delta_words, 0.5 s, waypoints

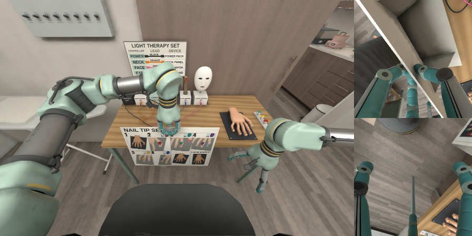R 308 504 203, 0 100 0, 0 0 100, 142, tips 0 -83 147, 71 41 146, -71 41 147. L -31 403 316, 0 100 -4, 0 4 100, 0, tips 0 9 146, 5 -4 145, -5 -4 145. Base. Head 0 45. Camera 1487, 0 71 70, 100 0 0

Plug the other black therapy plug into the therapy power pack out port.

R right 0 tipaway 0t500500500i500500500m500500500 L up 12 away 97 tipnear 4 open 29t500476484i472517475m528518475 B500500500
